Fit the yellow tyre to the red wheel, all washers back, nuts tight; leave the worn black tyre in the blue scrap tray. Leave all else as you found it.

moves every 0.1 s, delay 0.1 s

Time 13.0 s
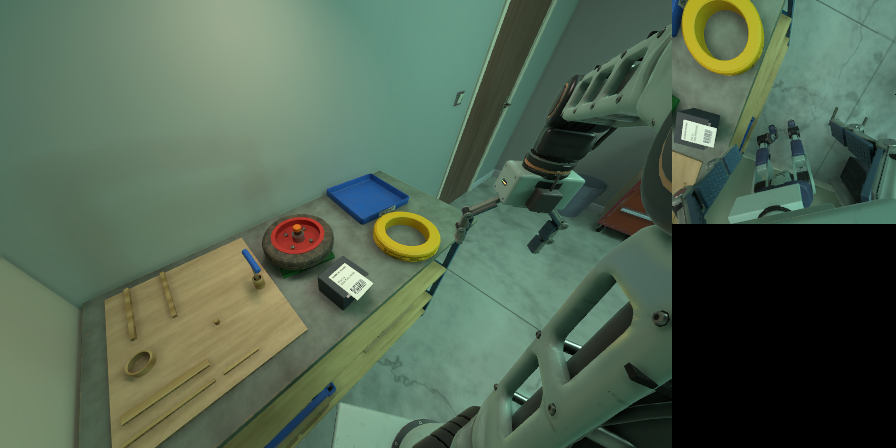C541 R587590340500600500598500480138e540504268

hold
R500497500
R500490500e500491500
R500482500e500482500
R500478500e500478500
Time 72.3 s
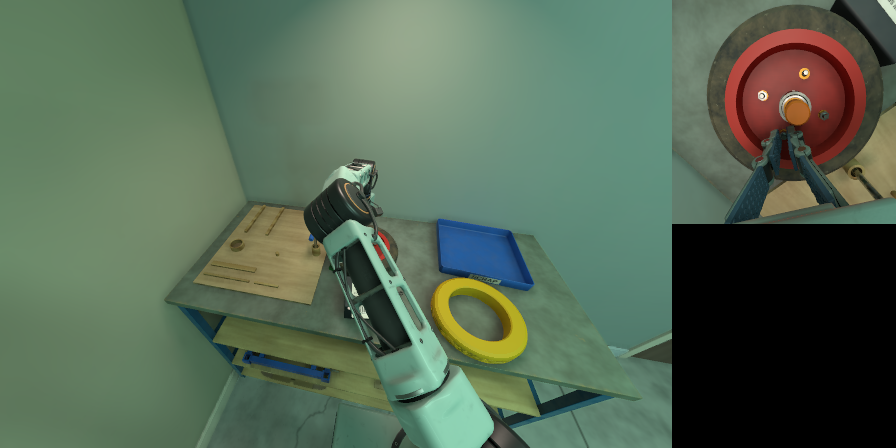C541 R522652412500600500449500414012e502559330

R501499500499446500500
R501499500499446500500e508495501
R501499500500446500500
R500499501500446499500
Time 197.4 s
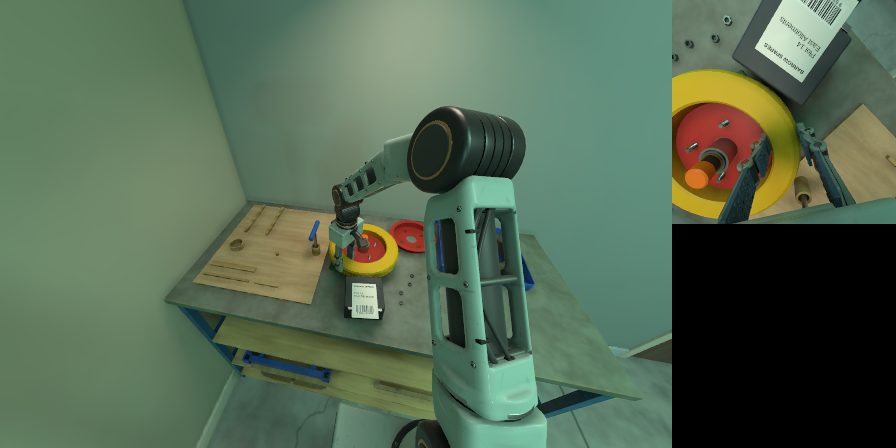C541 R509653380499600501430500429043e537528317

hold
hold
hold
hold
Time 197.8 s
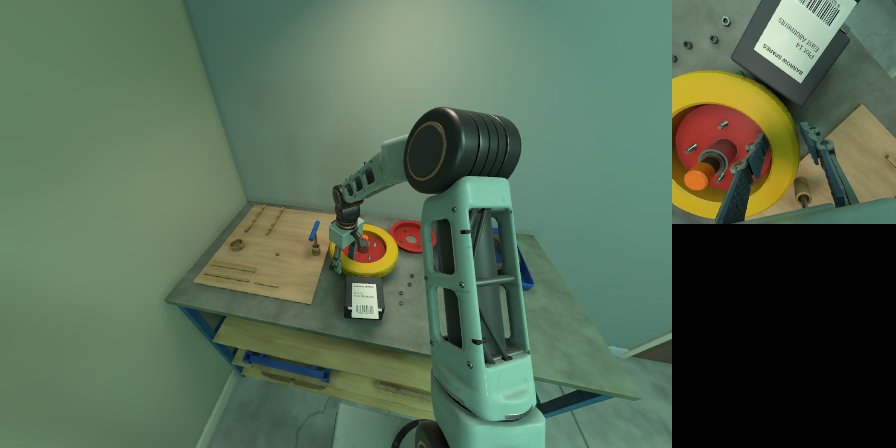C541 R509653380499600501430500429056e535528317

hold
hold
R500485500
R501468500500498499500
R505454502501495499500
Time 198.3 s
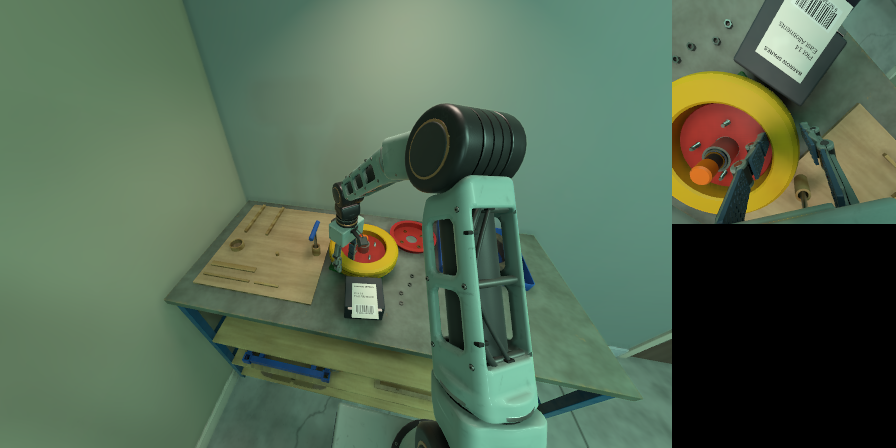C541 R509649380500600501430501429056e535527315

R513454504502492498470
R530470509502491498500
R546488514502492498500e520497496
R555498517502492498500e524502501
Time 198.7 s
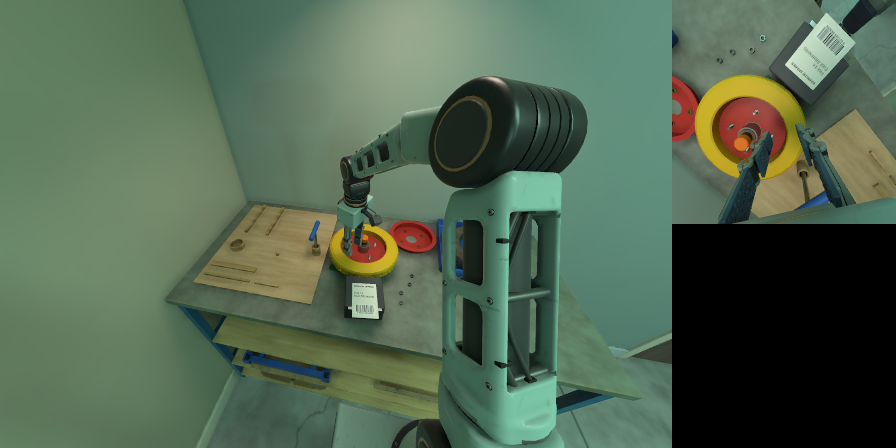C541 R518633383502600504439505421036e538520308

R556500517502492498500e523503502
R553500516502492498500e521504503
R554500517503492498500e521505503
R555500517503492498500e522506503
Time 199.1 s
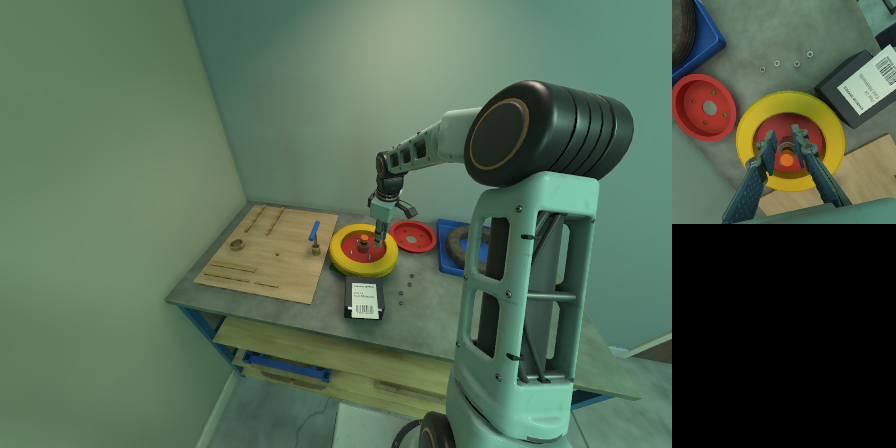C541 R541633390504600508449509415026e548521308

R555501516503492498500e523507503
R553505516503491498500e524510505
R551512516503490498500e525513507
R543526514504490498500e523516510
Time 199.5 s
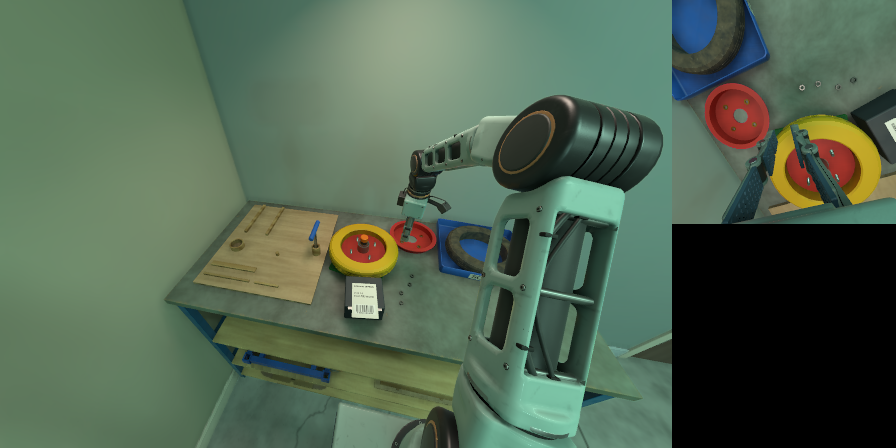C541 R565634397504599513461513409026e559524310

R533539511504490498500e521518512
R519543506504491498500e516518512
R508541503503492498500
R501526501
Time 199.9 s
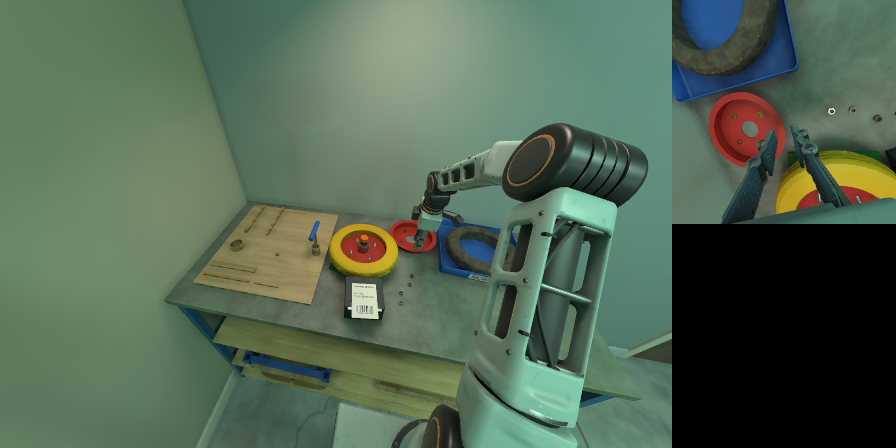C541 R577651401504598518474519405026e568532314

R499511500
R500502500501500500500
hold
hold
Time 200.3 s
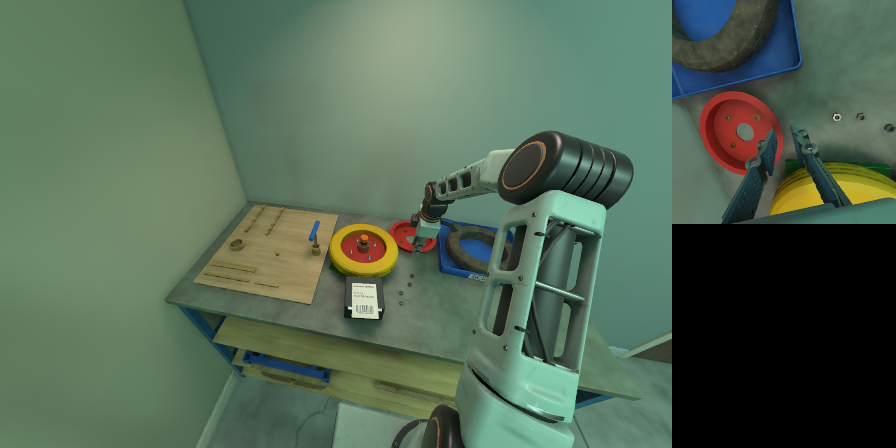C541 R578656401505598519477520405026e569535317

hold
hold
R501502514498486498474
R501504528496471495500
R502507537495462493500
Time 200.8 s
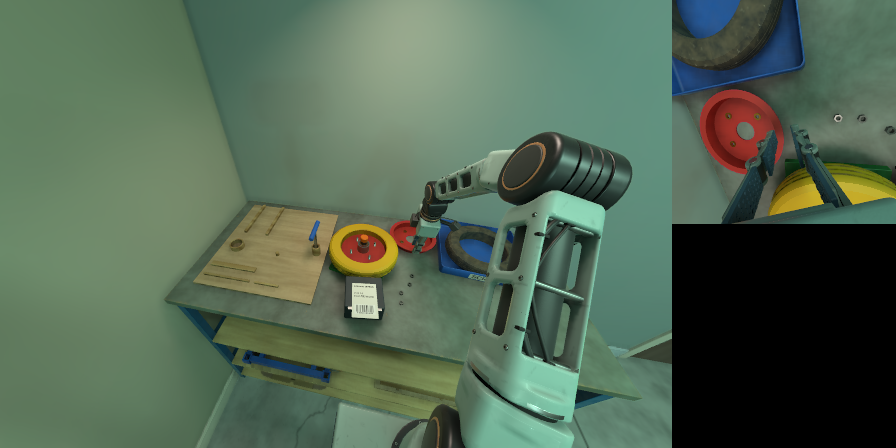C541 R578655404504598519485519403026e570537318

R502506541496458492500
R503506543498456491500
R503506544499455491500
R503506544501456490500
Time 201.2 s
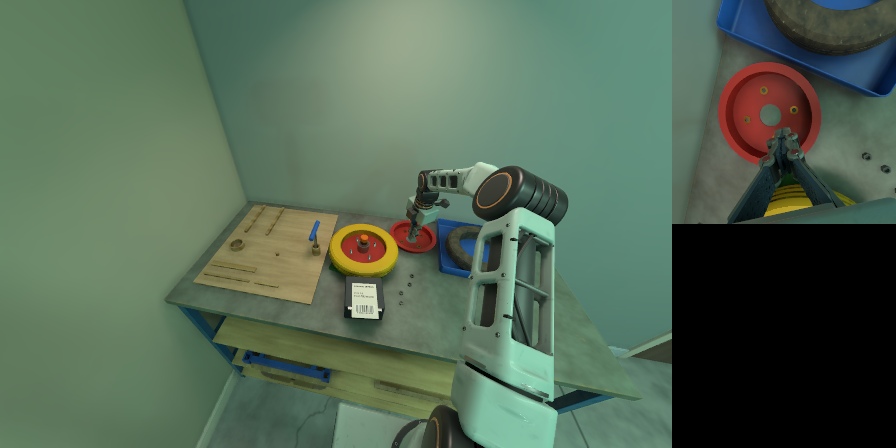C541 R579658420505599515545511412000e572555329

R503506543503456490500
R502510536504458491500
R502515526504463493500
R501515515503477495500
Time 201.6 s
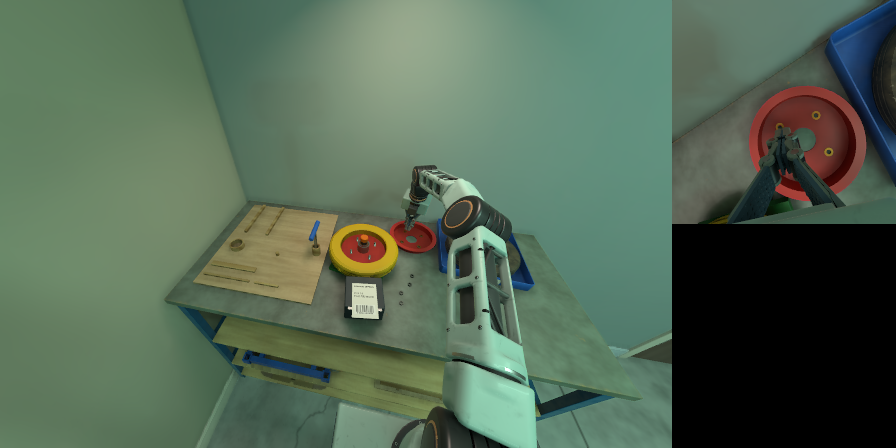C541 R580662437506598520591503458000e568575338

R500513506502490498500
R500509502502497499500
R501506501
R500503500
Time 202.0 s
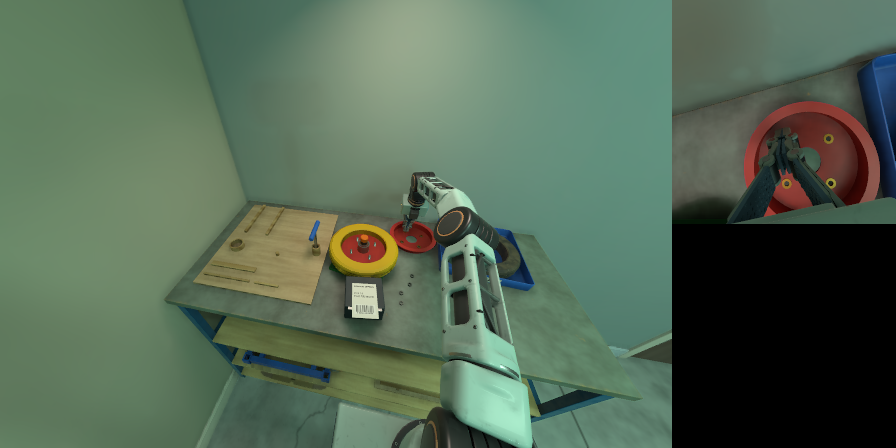C541 R580668441505597524598500479000e568581339

R499503499
hold
R498502498
R498500498
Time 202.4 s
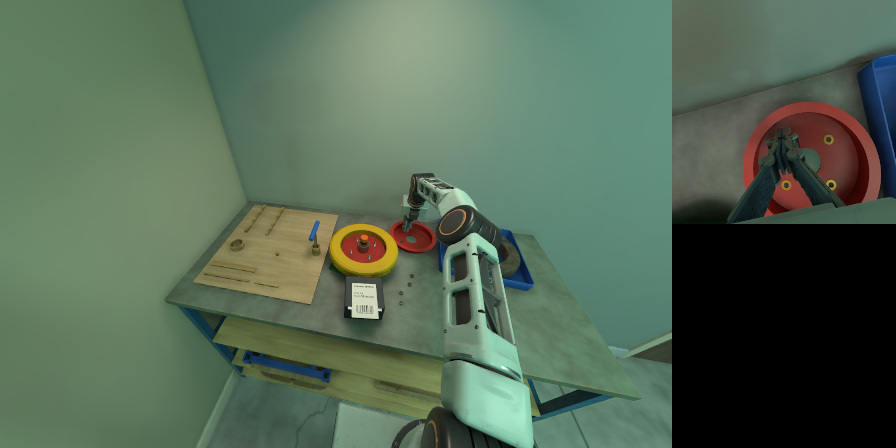C541 R580668441506597525598500479000e569580339

R499498499
R500497500
hold
hold
